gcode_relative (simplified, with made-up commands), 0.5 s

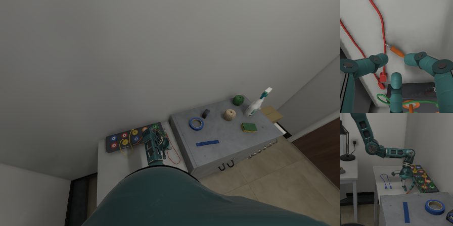R 443 -50 55, 13 -6 -99, 54 84 2, 29, tips 0 -23 153, 19 11 153, -19 11 152. Base. Camera 102 -17 912, 59 -14 -79, -23 -97 0

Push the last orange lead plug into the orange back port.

G91 G1 X2.2 Y0.4 Z-18.5 A1.3 B4.1 C-6.9 S29.1
